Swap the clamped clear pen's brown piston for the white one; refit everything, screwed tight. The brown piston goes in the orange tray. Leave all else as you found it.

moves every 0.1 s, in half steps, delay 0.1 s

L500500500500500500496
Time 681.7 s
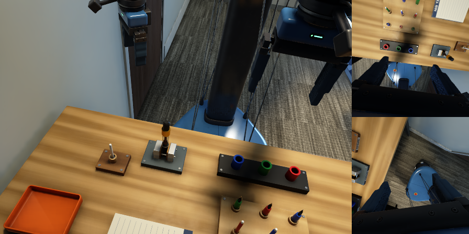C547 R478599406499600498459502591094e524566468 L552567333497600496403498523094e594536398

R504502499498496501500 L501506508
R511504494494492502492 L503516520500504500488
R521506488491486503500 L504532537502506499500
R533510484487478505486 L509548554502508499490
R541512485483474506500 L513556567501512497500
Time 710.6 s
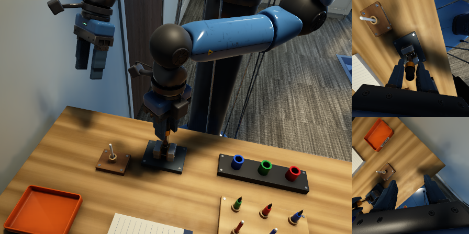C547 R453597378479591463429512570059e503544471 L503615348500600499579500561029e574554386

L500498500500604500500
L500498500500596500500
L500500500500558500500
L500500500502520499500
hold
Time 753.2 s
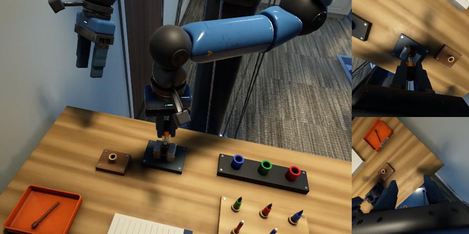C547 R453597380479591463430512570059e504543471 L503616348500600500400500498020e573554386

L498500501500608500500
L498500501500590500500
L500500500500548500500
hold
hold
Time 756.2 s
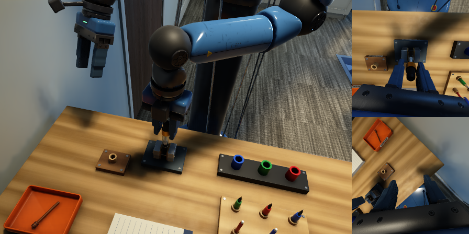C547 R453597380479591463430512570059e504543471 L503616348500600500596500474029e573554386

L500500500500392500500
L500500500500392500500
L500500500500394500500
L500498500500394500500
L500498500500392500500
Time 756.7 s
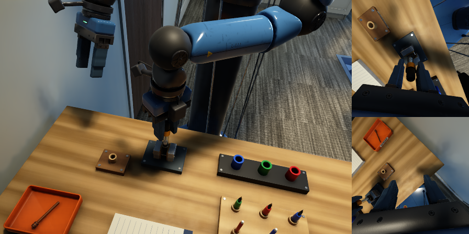C547 R453597380479591463430512570059e504543471 L503616348500600500573500568029e573554386

L500500500500392500500
L500500500500394500500
L500500500500396500500
L500500500500430500500
L500500500500474500500
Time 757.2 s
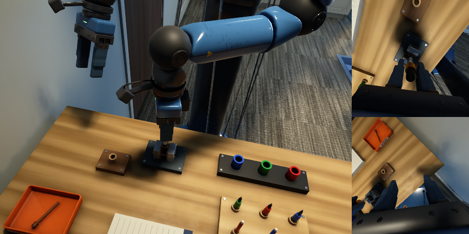C547 R453597380479591463430512570059e504543471 L503616348500600500484500599029e573554386

hold
L501498502500500500471
hold
L500500500
hold
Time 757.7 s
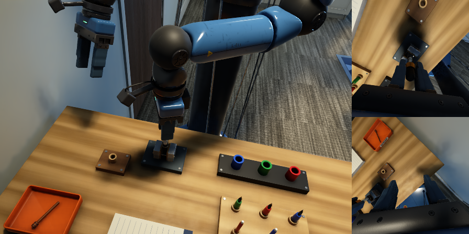C547 R453597380479591463430512570059e504543471 L503616348500600500478500598021e573554386

L500500500500502500500
L500500500500536500500
L500500500500580500500
L500500500500602500500
L500500500500606500500
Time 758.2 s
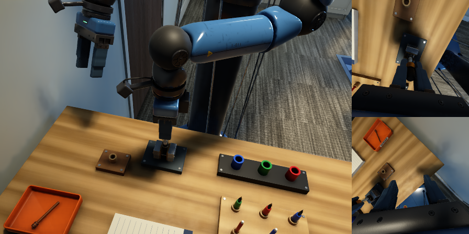C547 R453597380479591463430512570059e504543471 L503616348500600500518500598020e573554386

L500500500500608500500
L500500500500608500500
L500500500500606500500
L500500500500608500500
L499500498500608500500
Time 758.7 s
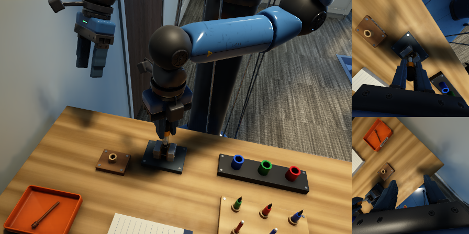C547 R453597380479591463430512570059e504543471 L503616348500600500593500536020e573554386

L499500498500606500500
L499500498500606500500
L499500498500608500500
L499500498500608500500
L499500498500606500500
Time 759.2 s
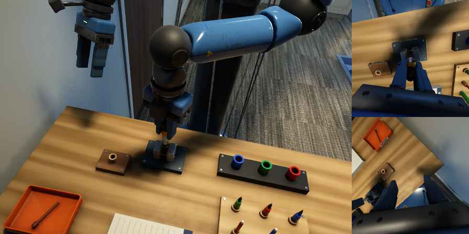C547 R453597380479591463430512570059e504543471 L503616348500600500579500438020e573554386

L499500498500606500500
L497500500500608500500
L497500500500608500500
L497500500500606500500
L497500500500606500500
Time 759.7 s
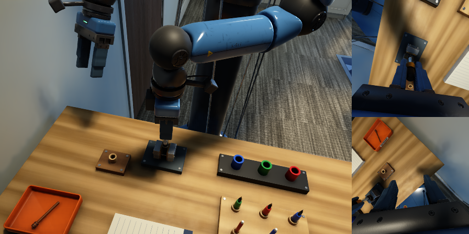C547 R453597380479591463430512570059e504543471 L503616348500600500488500401020e573554386

L497500500500608500500
L498500501500608500500
L498500501500606500500
L498500501500606500500
L498500501500608500500
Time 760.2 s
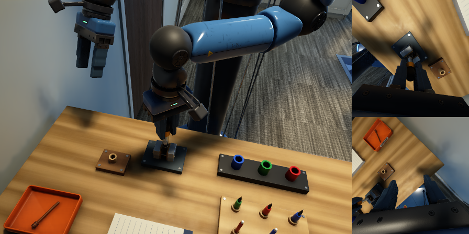C547 R453597380479591463430512570059e504543471 L503616348500600500409500458020e574554386

L498500501500608500500
L498500501500606500500
L498500501500606500500
L498500501500604500500
L498500501500570500500
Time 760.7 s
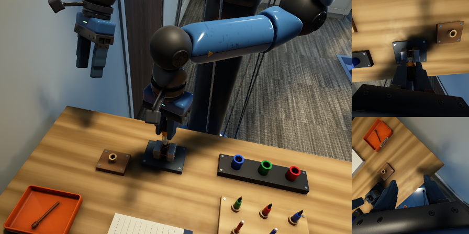C547 R453597380479591463430512570059e504543471 L503616348500600500417500555020e574554386

L500500500500528500500
hold
hold
L500500500500500500510
L500500500500500500509
hold
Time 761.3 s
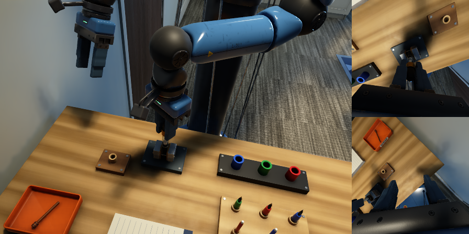C547 R453597380479591463430512570059e504543471 L503616348500600500431500572020e574554386

hold
L500500500500496500500
L500500500500464500500
L500500500500424500500
L500500500500404500500
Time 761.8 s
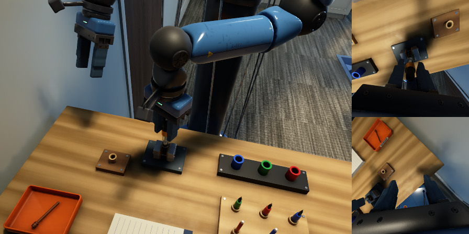C547 R453597380479591463430512570059e504543471 L503616348500600500418500557029e574554386

L500500500500400500500
L500500500500400500500
L500498500500400500500
L500498500500398500500
L500500500500398500500
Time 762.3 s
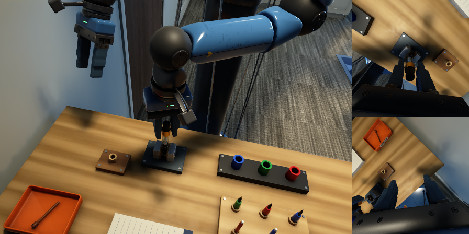C547 R453597380479591463430512570059e504543471 L503616348500600500406500466029e574554386

L501500502500398500500
L500500500500398500500
L500500500502400499500
L500500500500402500500
L500500500500434500500
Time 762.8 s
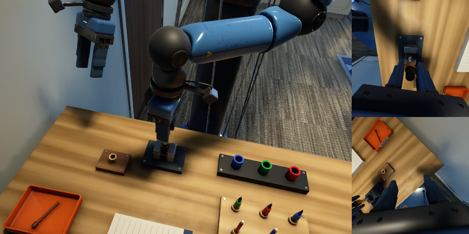C547 R453597380479591463430512570059e504543471 L503616348500600500475500403029e573554386

L500500500500474500500
hold
L501498502500500500471
hold
L500500500
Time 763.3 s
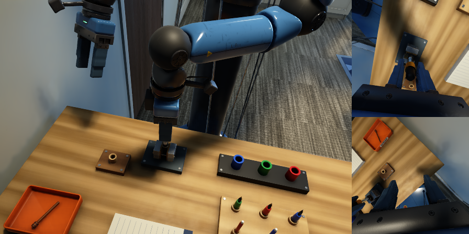C547 R453597380479591463430512570059e504543471 L503616348500600500495500400029e573554386

hold
hold
hold
L500500500500502500500
L500500500500534500500
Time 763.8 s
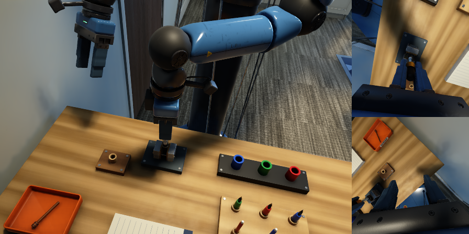C547 R453597380479591463430512570059e504543471 L503616348500600500495500400020e573554386

L500500500500576500500
L500500500500596500500
L500500500500600500500
L500500500500600500500
L500500500500600500500
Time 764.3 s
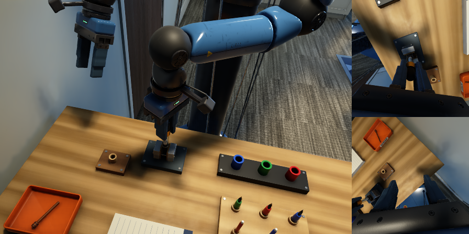C547 R453597380479591463430512570059e504543471 L503616348500600500427500431020e573554386

L500500500500602500500
L499500498500602500500
L499500498500600500500
L499500498500600500500
L499500498500590500500
